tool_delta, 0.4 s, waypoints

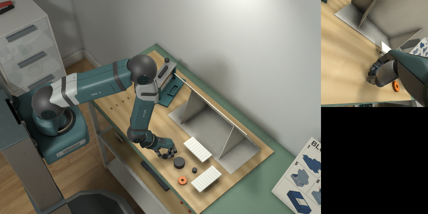R -14 1443 871, 2 100 -9, 97 0 25, 17, tips 15 30 124, 21 61 125, 4 62 125. Base. Camera 1467, -2 78 62, 100 2 0

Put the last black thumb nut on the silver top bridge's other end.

R499500493500500500485t501512497i500492497m500495498 B500500500
